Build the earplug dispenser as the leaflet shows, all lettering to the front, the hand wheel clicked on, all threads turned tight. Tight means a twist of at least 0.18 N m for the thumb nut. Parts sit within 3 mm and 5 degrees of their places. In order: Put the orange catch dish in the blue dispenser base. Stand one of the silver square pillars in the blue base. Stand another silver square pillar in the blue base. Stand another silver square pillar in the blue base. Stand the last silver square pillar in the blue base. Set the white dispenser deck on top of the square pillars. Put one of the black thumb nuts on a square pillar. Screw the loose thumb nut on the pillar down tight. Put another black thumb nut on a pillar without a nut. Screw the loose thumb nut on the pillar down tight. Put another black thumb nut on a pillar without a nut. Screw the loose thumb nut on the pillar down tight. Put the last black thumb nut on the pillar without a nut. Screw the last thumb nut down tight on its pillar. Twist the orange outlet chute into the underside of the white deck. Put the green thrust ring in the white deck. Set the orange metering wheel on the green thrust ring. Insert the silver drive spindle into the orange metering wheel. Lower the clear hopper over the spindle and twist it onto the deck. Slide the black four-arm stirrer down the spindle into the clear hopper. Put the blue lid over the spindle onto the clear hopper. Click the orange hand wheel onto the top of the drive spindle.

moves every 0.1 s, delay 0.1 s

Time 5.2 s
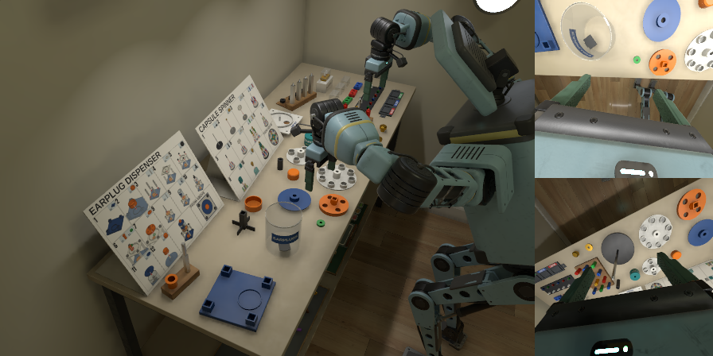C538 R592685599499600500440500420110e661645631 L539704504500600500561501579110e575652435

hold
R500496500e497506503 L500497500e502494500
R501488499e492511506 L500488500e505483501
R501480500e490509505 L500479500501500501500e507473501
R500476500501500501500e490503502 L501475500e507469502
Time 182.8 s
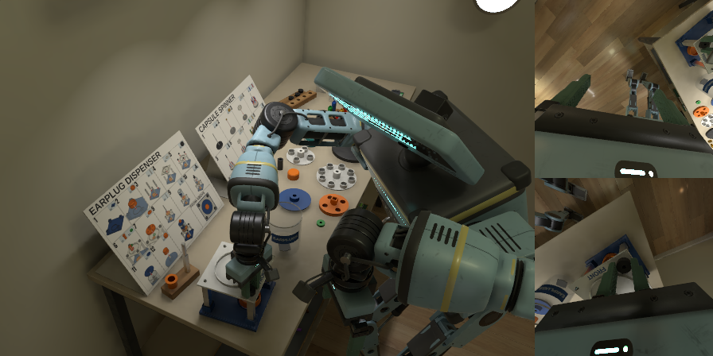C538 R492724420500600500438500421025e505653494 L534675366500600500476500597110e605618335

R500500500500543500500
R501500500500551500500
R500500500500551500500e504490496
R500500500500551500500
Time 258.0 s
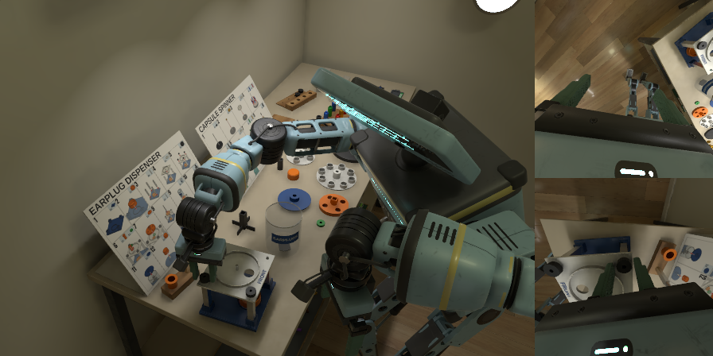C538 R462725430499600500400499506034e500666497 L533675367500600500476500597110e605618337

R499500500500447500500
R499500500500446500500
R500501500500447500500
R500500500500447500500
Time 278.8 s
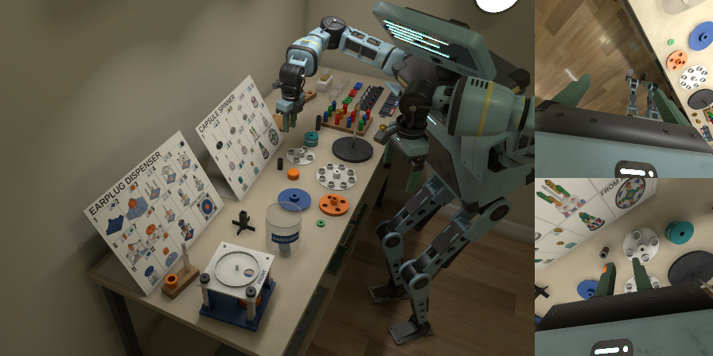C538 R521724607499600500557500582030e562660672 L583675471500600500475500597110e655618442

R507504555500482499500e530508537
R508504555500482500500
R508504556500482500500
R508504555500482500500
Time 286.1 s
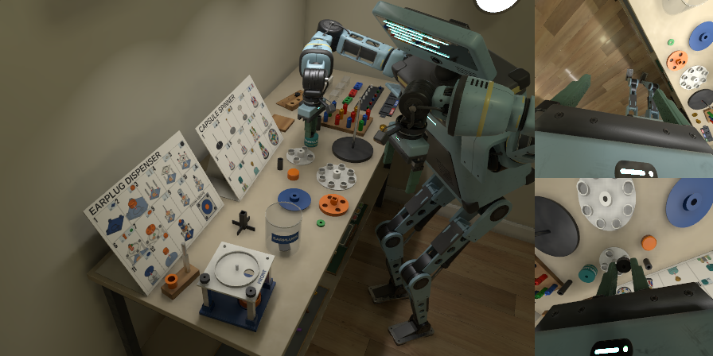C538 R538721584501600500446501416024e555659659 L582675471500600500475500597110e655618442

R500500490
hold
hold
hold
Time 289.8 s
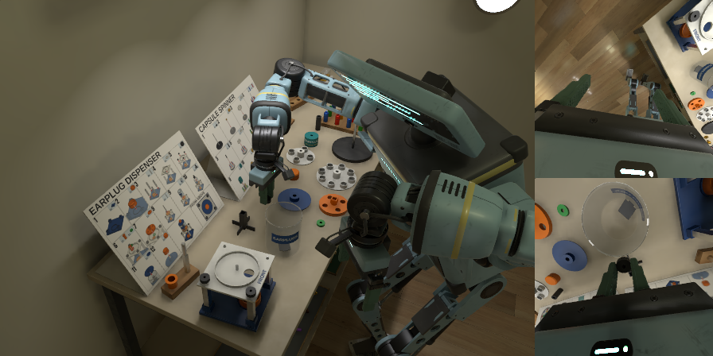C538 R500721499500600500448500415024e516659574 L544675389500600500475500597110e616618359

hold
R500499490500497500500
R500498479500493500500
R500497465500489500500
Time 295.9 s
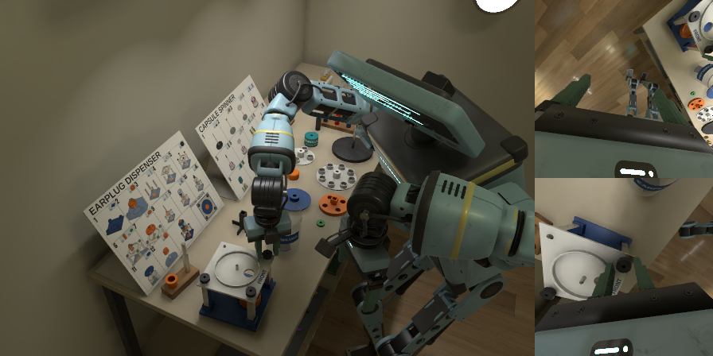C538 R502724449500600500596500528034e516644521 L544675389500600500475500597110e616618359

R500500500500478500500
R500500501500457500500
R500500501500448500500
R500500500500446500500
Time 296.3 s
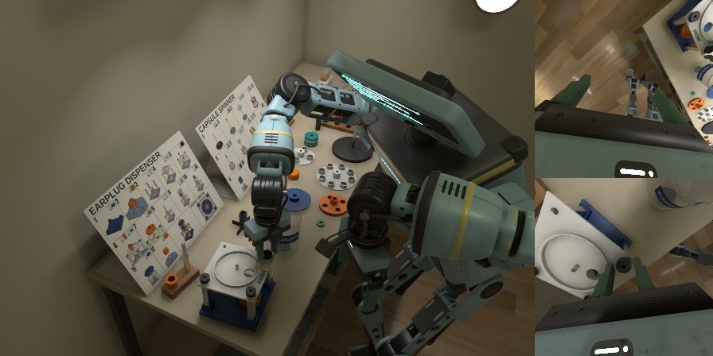C538 R502724449500600500576500565034e515646522 L544675389500600500475500597110e616618359

R500500499500446500500
R500500500499446500500
R500500500499446500500e497507503
R500500500500446500500
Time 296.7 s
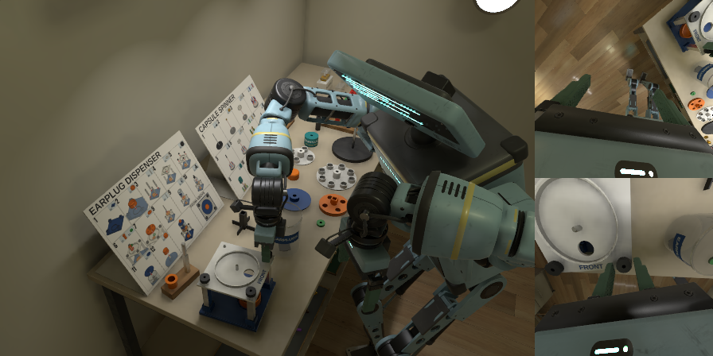C538 R502724449500600499505501600034e512651524 L544675388500600500475500597110e616618359

R500500500500446500500
R500501500500446500500
R500500500499446500500
R500500500499446500500
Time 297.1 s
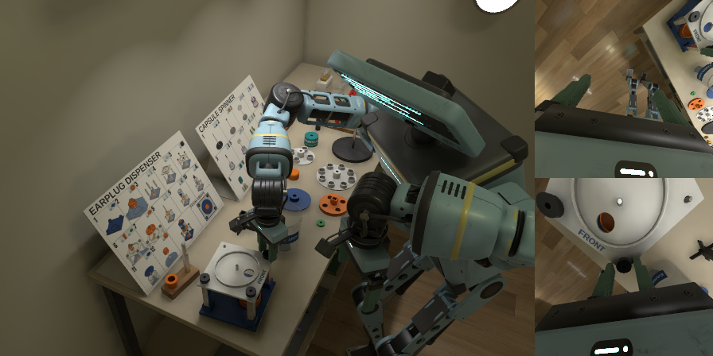C538 R502724449500600500424500565034e511656525 L544675388500600500475500597110e616618359

R500500500500446500500
R500500500500445500500e499504500
R500500500500446500500
R500500500500446500500
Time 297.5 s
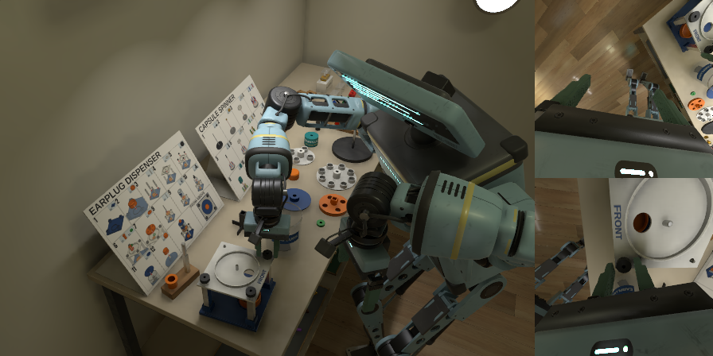C538 R502724449500600500400500500034e510658525 L544675389500600500475500597110e616618359

R500500500499446500500
R500500500499446500500
R501500500500446500500
R500500500500446500500e499504500
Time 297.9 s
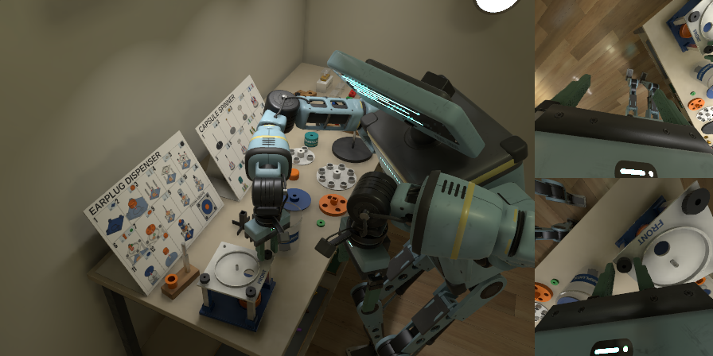C538 R502724449500600499438500421034e509662526 L544675389500600500475500597110e616618359

R500501500500446500500
R500500500500446500500
R500499500499446500500
R500501500500446500500e500503501
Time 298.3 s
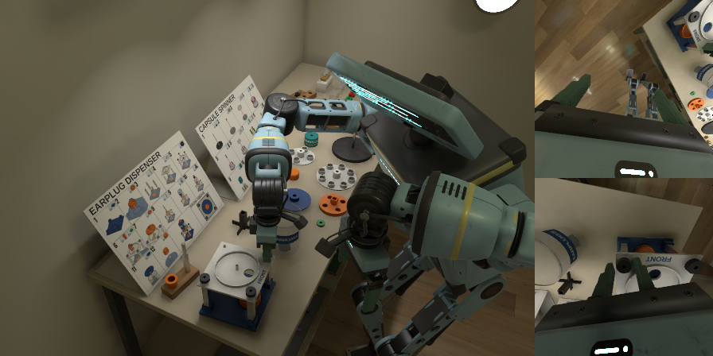C538 R502724449500600499504499400034e509664526 L544675389500600500475500597110e616619359

R500500500500446500500
R500499499500446500500
R500502500500446500500
R500500500500450500500
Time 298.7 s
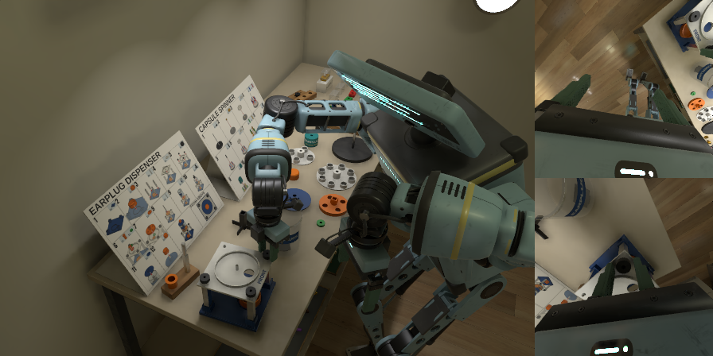C538 R502724449500600499581499442034e509666526 L544676388500600500475500597110e616618359

R500500501500468500500
R500500500500488500500
hold
R500500500500500500480
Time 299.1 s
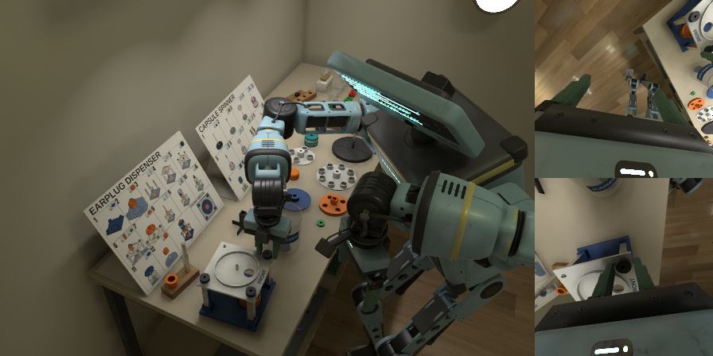C538 R502724449500600500595500467034e509667526 L544675389500600500475500597110e616618359

hold
hold
hold
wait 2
R500500500500523500500e500496500
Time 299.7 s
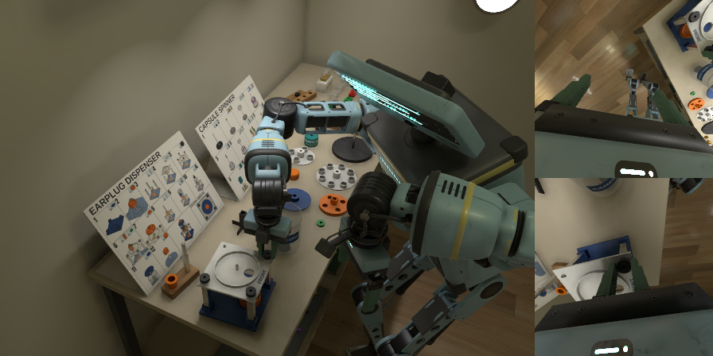C538 R502724449500600500595500467024e509667526 L544675389500600500475500597110e616618359

R500500500500545500500
R500500500500554500500
R500500500500554500500
R500500500500554500500e501494498
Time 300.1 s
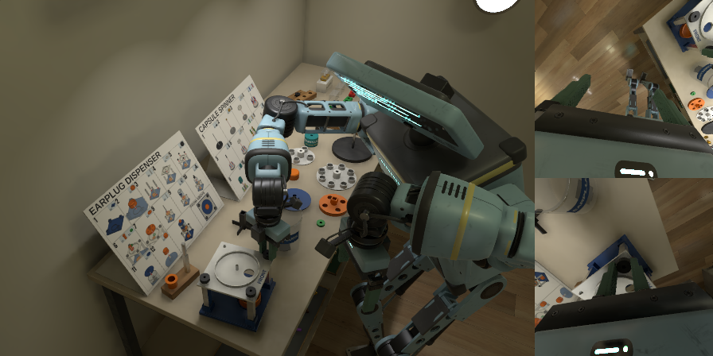C538 R502724449500600499557499418024e509665526 L544675389500600500475500597110e616619359

R500500500501554500500
R500500500501554500500
R500500500500554500500
R500500501500554500500e501493500
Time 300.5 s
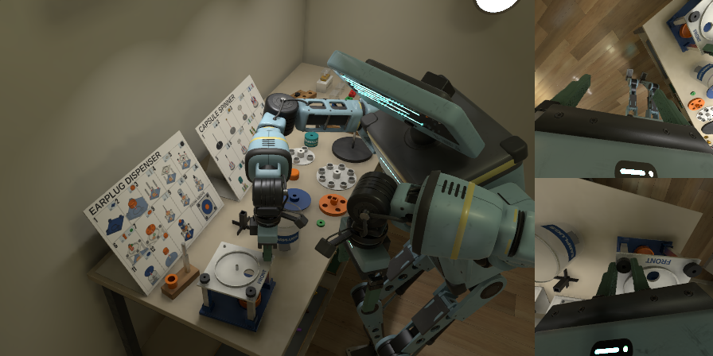C538 R502724449500600499480499402024e509663526 L544675388500600500475500597110e616618359

R500500501501554499500
R500500500501554499500
R500500500501554500500
R501500500501554500500e502492498
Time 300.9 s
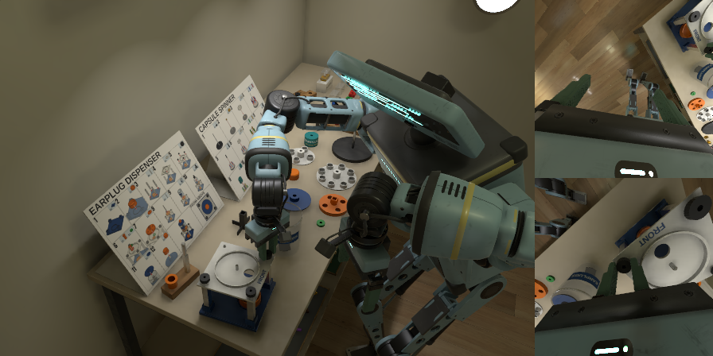C538 R502724449500600499421500438024e510661526 L544675388500600500475500597110e616618359

R501500501500555500500
R500500501500555500500
R500500501500554499500
R501500500501554499500e502492497
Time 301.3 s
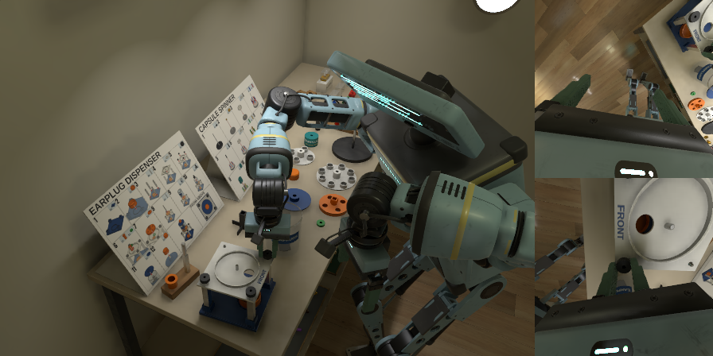C538 R502724449500600499403500525024e510658525 L544675388500600500475500597110e616618359

R501500500501554500500
R501500500500554500500
R500500501500554500500
R500500501500554499500e503490496
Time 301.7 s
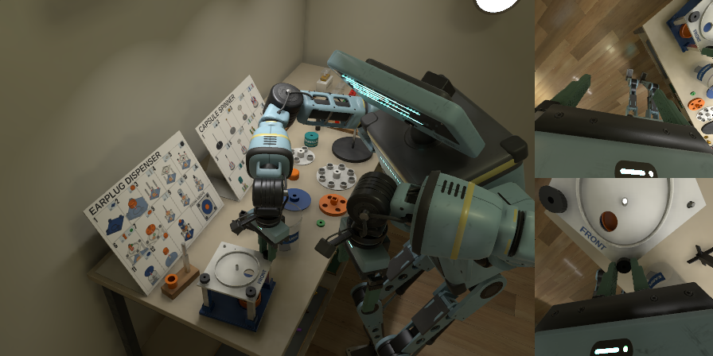C538 R502724449500600499451500587024e511654524 L544675389500600500475500597110e616618359

R500500500500554499500
R500500500501554500500
R501500500501554500500
R501500500501554500500
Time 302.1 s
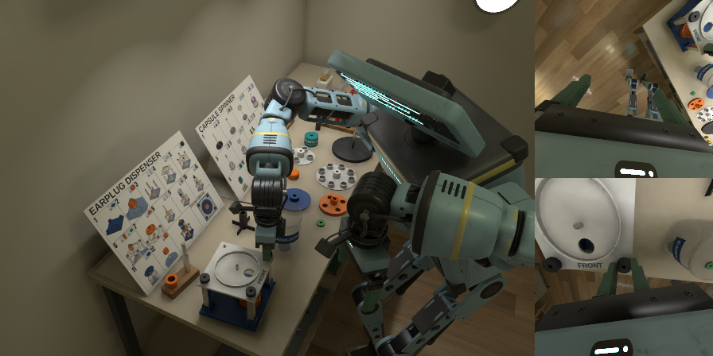C538 R502725449500600500529500596024e513650523 L544675389500600500475500597110e616618359

R500500500500554500500
R500500500500554499500e506487495
R500500500500551499510
R500500500501532500500
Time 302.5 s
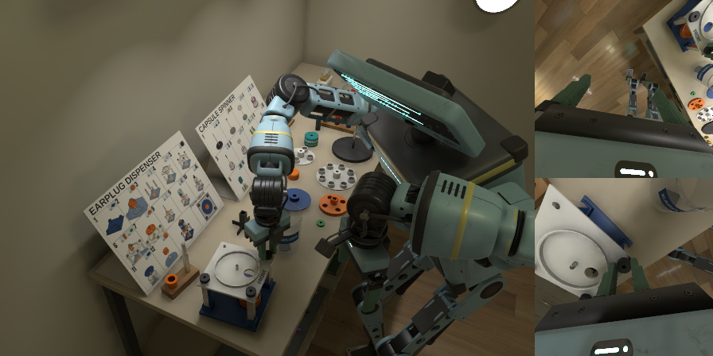C538 R502725449500600499584500554024e515646522 L544675389500600500475500597110e616618359

R500499500501511500500
hold
R500500500500496500500
R500500500500478500500
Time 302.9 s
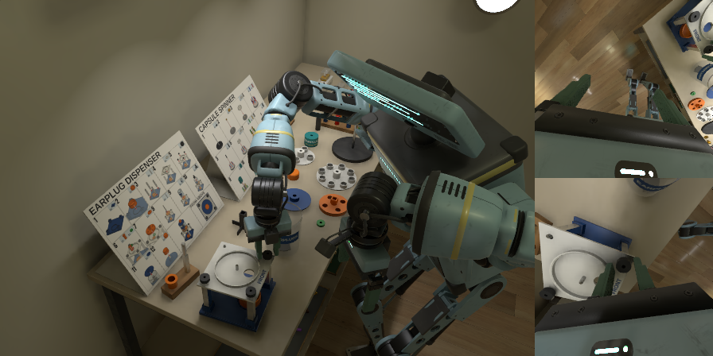C538 R502724449500600500596500529034e516644521 L544675389500600500475500597110e616618359

R500500501500458500500
R500500500499448500500
R500500500499446500500
R500500500500446500500
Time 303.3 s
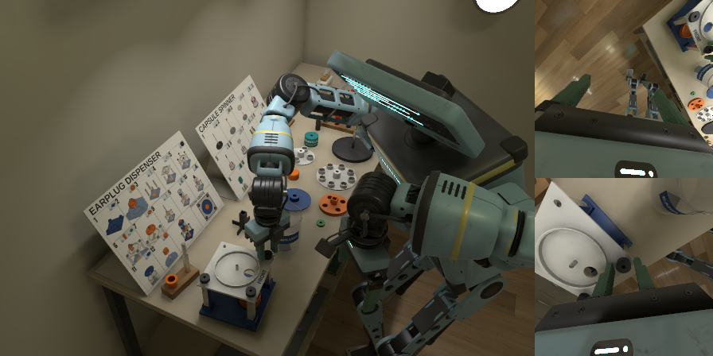C538 R502724449501600499561500579034e513649523 L544675389500600500475500597110e616618359

R500500500500446500500
R500500500500446500500
R500501500500446500500
R500500500499445500500e497508502
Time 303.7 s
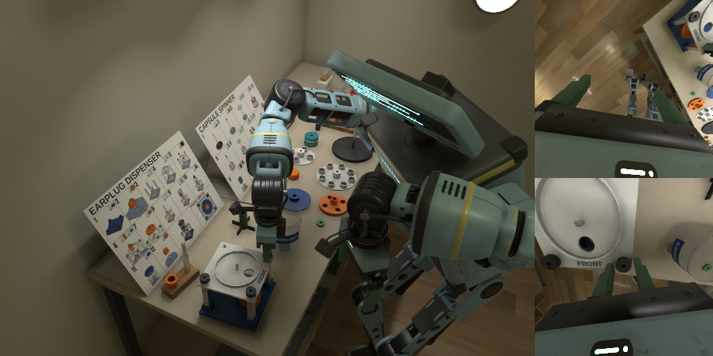C538 R502724449500600500485500599034e512654524 L544675389500600500475500597110e616618359

R500500500499446500500
R500500500500446500500
R500502500500446500500
R500500500499446500500
